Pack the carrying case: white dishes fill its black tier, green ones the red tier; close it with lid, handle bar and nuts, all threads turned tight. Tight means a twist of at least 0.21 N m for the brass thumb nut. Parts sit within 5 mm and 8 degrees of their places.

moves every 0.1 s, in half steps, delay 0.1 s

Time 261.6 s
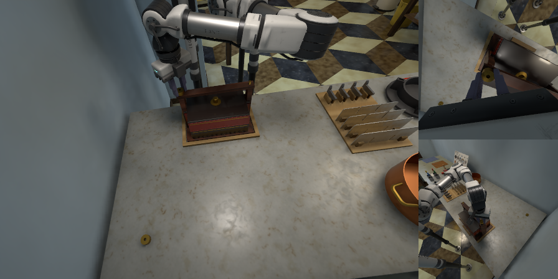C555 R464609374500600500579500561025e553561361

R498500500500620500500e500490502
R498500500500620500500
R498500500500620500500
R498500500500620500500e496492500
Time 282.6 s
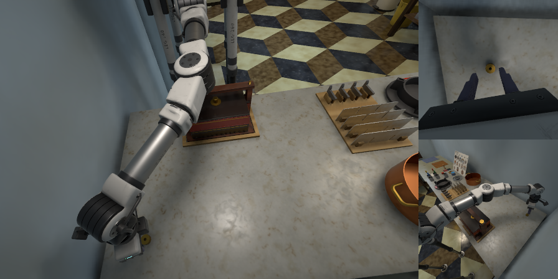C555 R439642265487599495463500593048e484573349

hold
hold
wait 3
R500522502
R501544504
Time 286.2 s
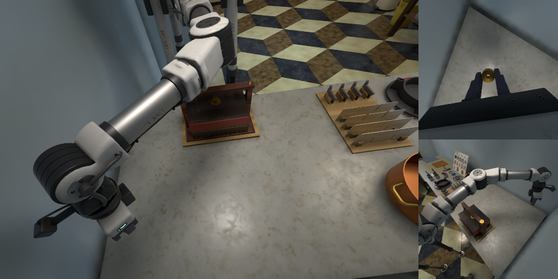C555 R443611271491599489422500562027e496556352

R572456593502414502500
R575478600502410502500
R576494604502406500500e590460564
R578500606502404500500e582472564
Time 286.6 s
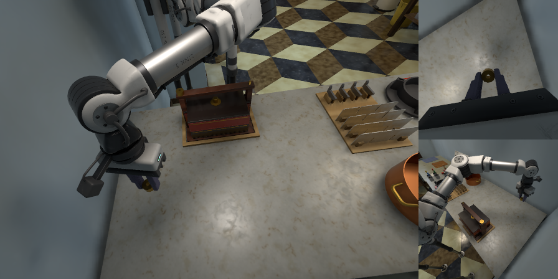C555 R458602291499599485400500503027e518542364

R578502606504404501500e581498562
R578500606502404502500e576500565
R578502606502404500500e574510568
R577502608502406500500e567506571
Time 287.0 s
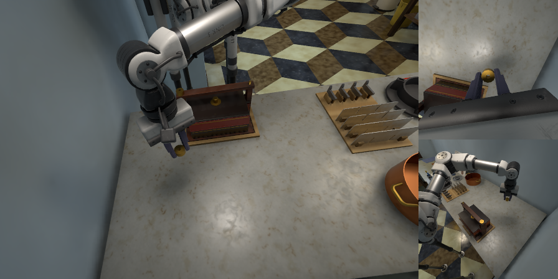C555 R475602313508599488422499437027e535539378

R577502608502408502500
R577502608504412501500e558498586
R576500606502416500500e559514590
R575502607502420500500e553508601
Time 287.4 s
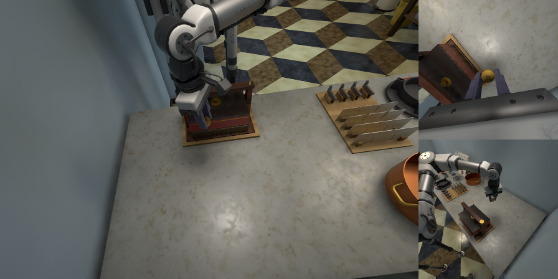C555 R490602336513599496477500403027e549539395

R575502607502428502500e544494615
R573500607502436502500e536490625
R572502603502446500500e528496627
R568504596502458500500
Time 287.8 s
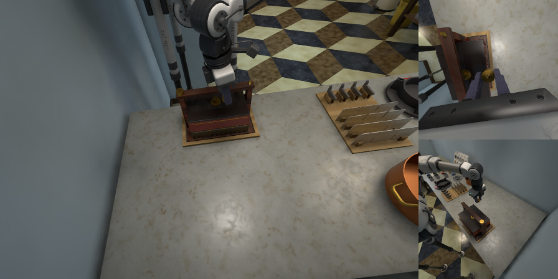C555 R506602359513599503527499404027e559539419

R557504582502478502500
R548506567
R536510552500500500500
R526512535
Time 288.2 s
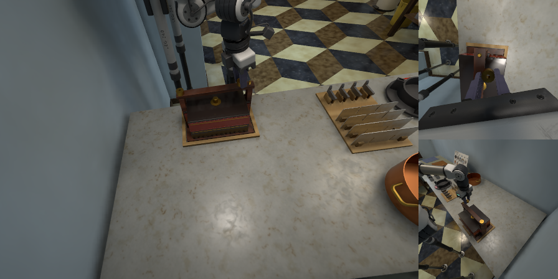C555 R518603375512599506541500409027e562540444

R514508519
hold
hold
hold
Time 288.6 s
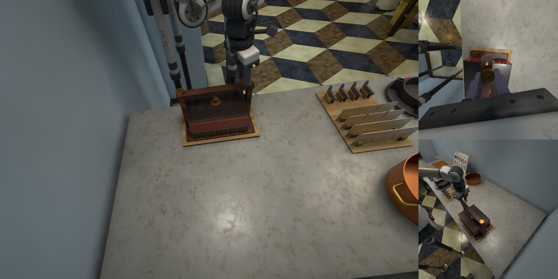C555 R520605379512599506541500409027e562542452

hold
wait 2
R515500505
R527502512
R525502513
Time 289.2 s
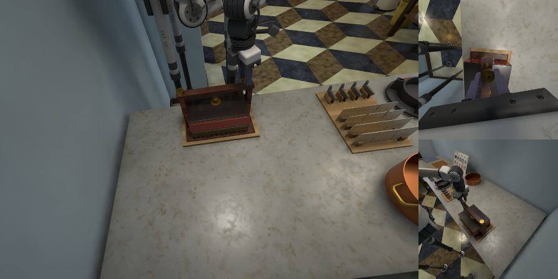C555 R522605380512599506541500409027e562542453

R516500507
R507500503
R502502500
R500506500
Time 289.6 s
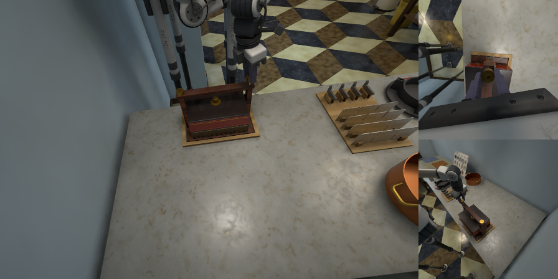C555 R525605381512599506541500409027e561543457

R500510500
R500514500
R500514500
hold
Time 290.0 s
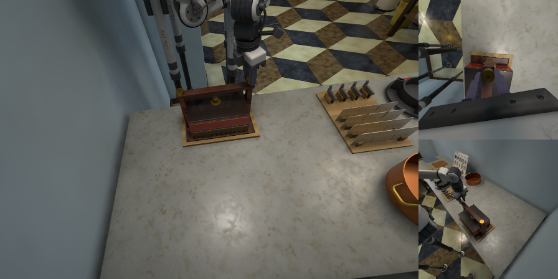C555 R525607381512599506541500409027e561544457

R500502500
hold
hold
R498502500500500500511
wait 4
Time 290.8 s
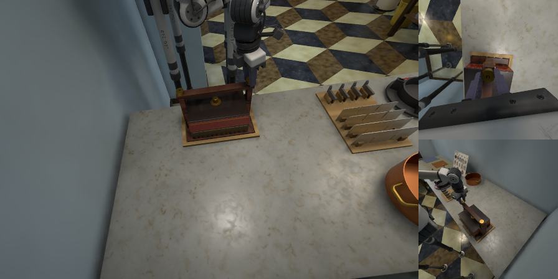C555 R525608381512599506541500409032e562544456

hold
R502498500497498507500
R502494500492498520500
R500492500489482523500
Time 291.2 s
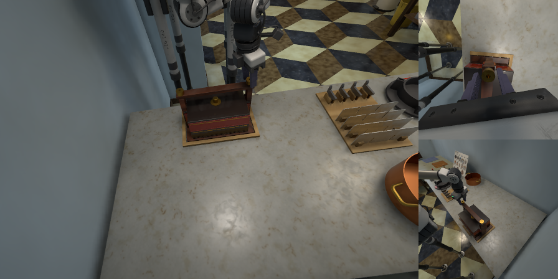C555 R525608381511599505541500409038e562545457

R500496500492450512500e498514527
R500500500497444505462
R500500498500468500500
R500500500
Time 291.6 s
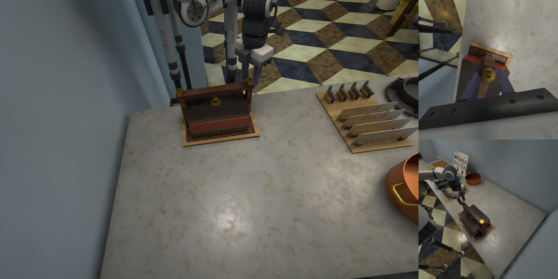C555 R525607381500600500564500423038e561549464

hold
hold
hold
hold
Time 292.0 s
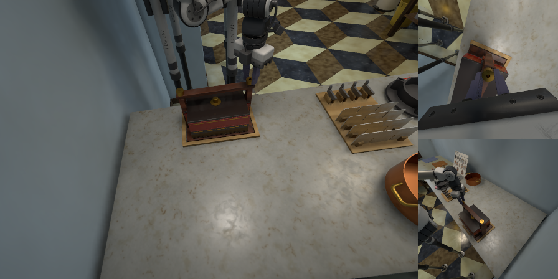C555 R525607381500600500567500426026e561548463

hold
R500500500500526500500
R500500500500572500500
R500500500500604500500
R500500500500616500500
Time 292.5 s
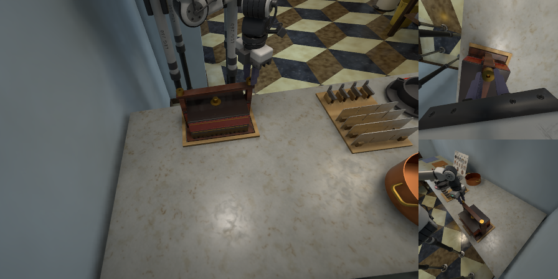C555 R525607381500600500547500412025e561550463

R500500500500618500500
R500500500500618500500e507540492
R500500500500616500500
R500500500500616500500e502512498
